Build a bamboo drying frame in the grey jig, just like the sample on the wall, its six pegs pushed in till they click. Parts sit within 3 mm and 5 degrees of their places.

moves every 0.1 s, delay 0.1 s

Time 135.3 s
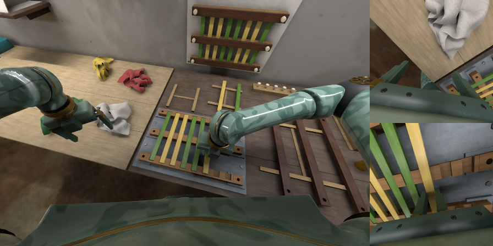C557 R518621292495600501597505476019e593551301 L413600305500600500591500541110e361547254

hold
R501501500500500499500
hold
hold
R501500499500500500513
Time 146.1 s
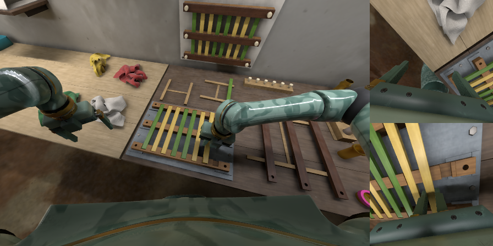C557 R519620301485599503596515476019e599553297 L413600305500600500591500541110e361547254

R501505500497500488500
R501506500499500492500
R500503500500500496500
hold
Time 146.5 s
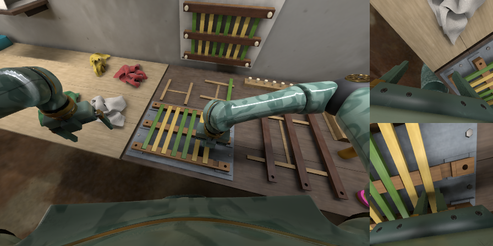C557 R519622301500600500597500476019e590551303 L413600305500600500591500541110e361547254

hold
R500500500500500500513
hold
hold
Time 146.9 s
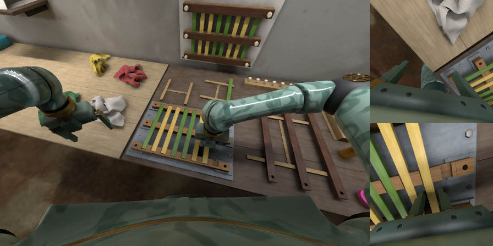C557 R519622301501600500597499476032e589551303 L413600305500600500591500541110e361547254

hold
R500498499
R500492499
R501484501
R506474511e508484499
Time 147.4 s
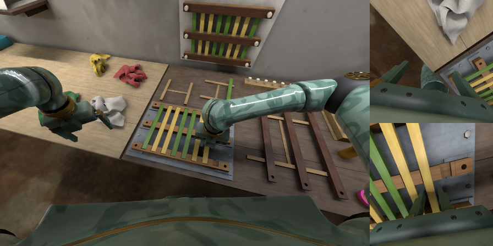C557 R519620301501600500597499476032e589550303 L413600305500600500591500541110e361547254

R512468523e513480496
R519475536499501500500e517484493
R525486547
R527496552500501500500
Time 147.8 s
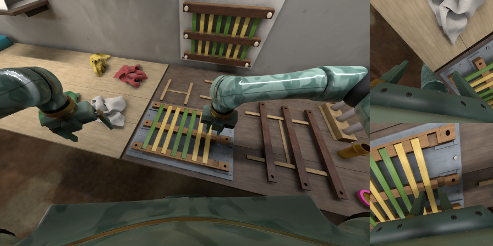C557 R523610311501600499597499475032e594543302 L413600306500600500591500541110e361547254

R528500554
R528502553501502499500
R528503553501502499503
R528504553
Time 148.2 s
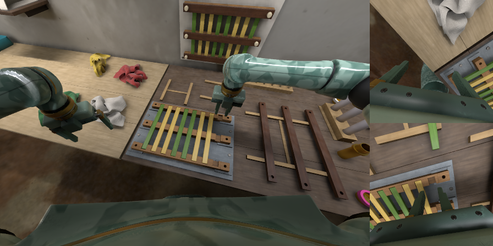C557 R537609337501600499596499473034e598543300 L413600305500600500591500541110e361547254

R527504553501501500500
R527503552
R525503550501501500500
R522505543
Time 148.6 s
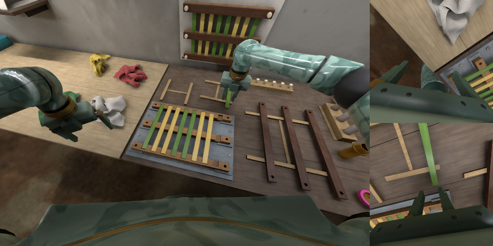C557 R549611360500600499596500472035e593545302 L413600305500600500591500541110e361547254

R517506534501501499500
R512509523
R507511513
R503509506
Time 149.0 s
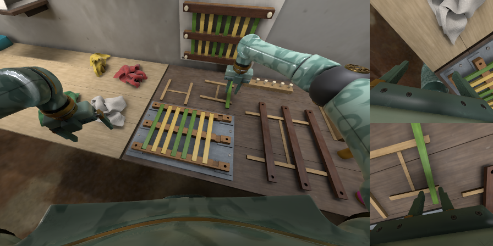C557 R556614373500600499596499471035e583547306 L413600305500600500591500541110e361547254

R500505502
hold
hold
hold
hold
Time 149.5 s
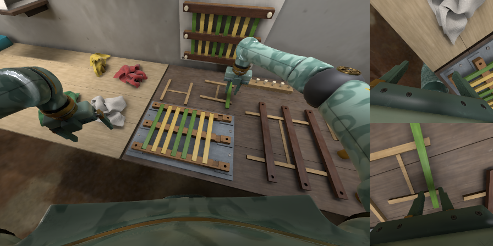C557 R556616374501600500596499471035e581549307 L413600305500600500591500541110e361547254

hold
R500508500
R500517500
R500522500
R500521500
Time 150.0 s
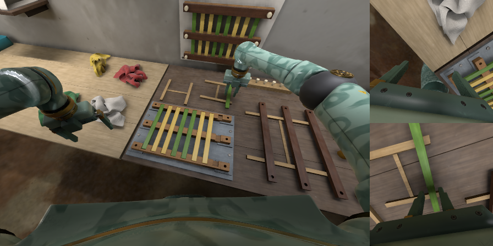C557 R556621374501600500596499471035e580551307 L413600305500600500591500541110e361547254

R500514499
R500507499
hold
hold
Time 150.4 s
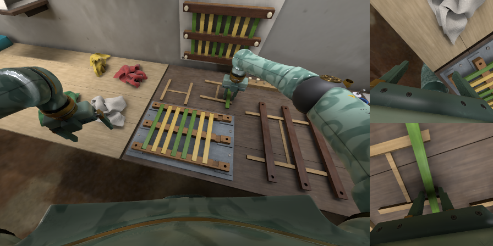C557 R556626374501600500596499471035e577554307 L413600305500600500591500541110e361547254

R500499500501500500465
hold
R500499499500500500500
hold
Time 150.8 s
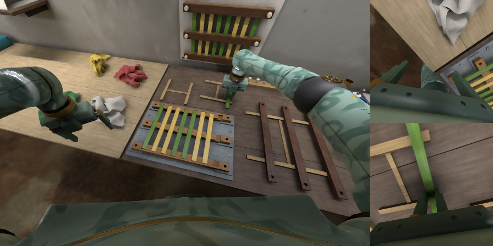C557 R556626374501600500596499471019e578554307 L413600305500600500591500541110e361547254

hold
R500500500
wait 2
R500492499
R500482499500499500500
R498469494500490500500
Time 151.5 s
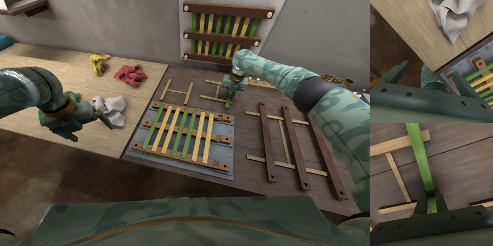C557 R556626374501600500596499471019e578554307 L413600305500600500591500541110e361547254

R495462488500480500500
R493468483500471500500
R492481479499466500500
R491489478499463500500
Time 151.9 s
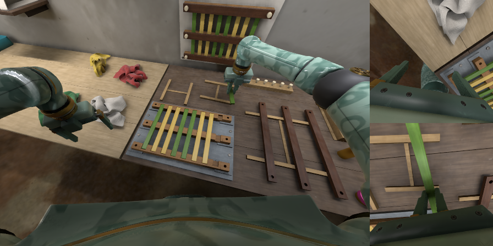C557 R554612370501600501600499497019e587548305 L413600306500600500591500541110e361547254

R491494478499462500500
R491496478499462500500
R491496477500461500500
R491496477500462500500e512499494
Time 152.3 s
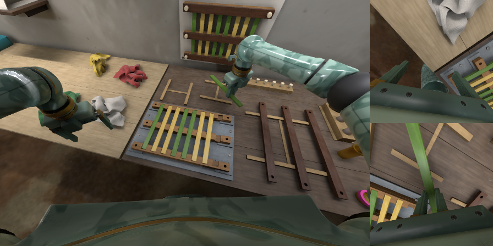C557 R550609360500600501586499551019e593548301 L413600305500600500591500541110e361547254

R491495478499463500500
R491495478499463500500
R491496478500462500500
R491496478500462500500
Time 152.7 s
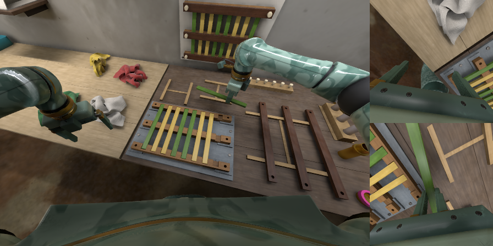C557 R546606350500600501545499589019e598548299 L413600305500600500591500541110e361547254

R491495478500463500500
R491496477499463500500
R491496478499463500500
R491495478500462500500
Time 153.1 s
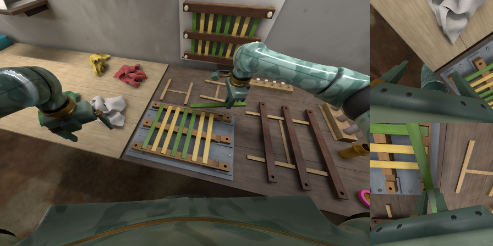C557 R542605341499600501489499599019e601550296 L413600305500600500591500541110e361547254

R491496478500462500500
R491497478500463500500
R491497478499463500500
R491501478499463500500
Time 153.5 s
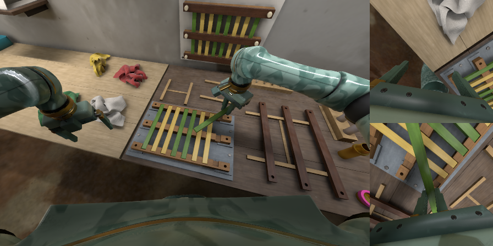C557 R538603331499600501437499577019e602552295 L413600305500600500591500541110e361547254

R491507479500464500500
R493517482500470500500
R495525486500477500500
R497525492500487500500e497522493
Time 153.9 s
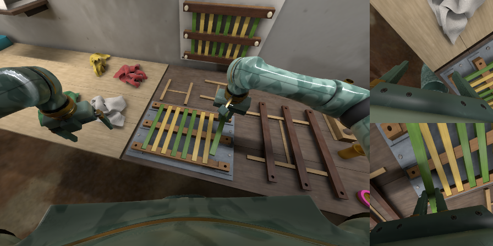C557 R534607323499600499407499536019e602556294 L413600305500600500591500541110e361547254

R499520497500495500500
R500513499
R500506500
hold
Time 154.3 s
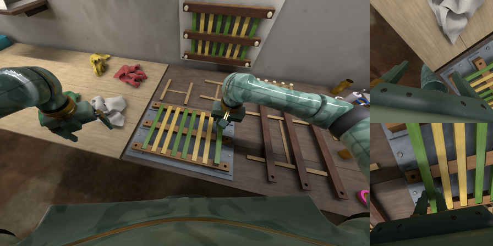C557 R534616321499600499403499524019e601563291 L413600305500600500591500541110e361547254

hold
hold
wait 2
R499503499500500507500
R498507498501500513500
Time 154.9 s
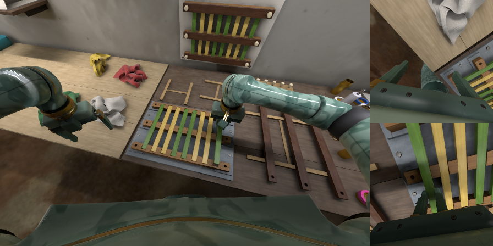C557 R533616321498600499403498524019e601564291 L413600305500600500591500541110e361547254

R500507498502500513500
R501505499502500509500
R500503501502500504500
hold
